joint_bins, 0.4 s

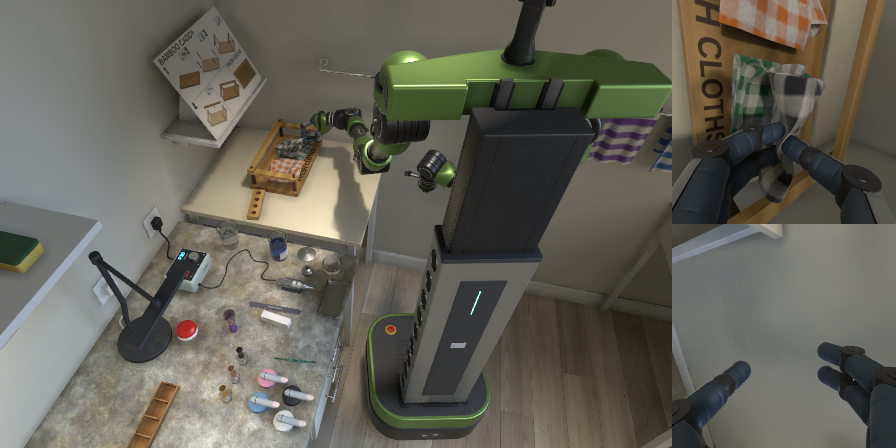R joints -56 -4 113 -21 -101 66, 434 22 123, 85 -23 -47, 45 -12 88, 59, tips 0 -39 145, 12 38 147, -12 37 146. L joints 8 31 53 -85 -66 -87, 695 498 101, 18 65 -74, 20 71 68, 0, tips 0 7 143, 12 -7 145, -12 -8 145. Torso joints 651. Base. Camera -855 403 1219, 68 -2 -73, -2 -100 0

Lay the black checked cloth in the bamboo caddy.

128 128 128 128 128 128 120 128 128 128 128 128 128 128 128 128 126 127 125 124 126 135 0 128 128 128 128 128 128 128 128 128 128 128 128 128
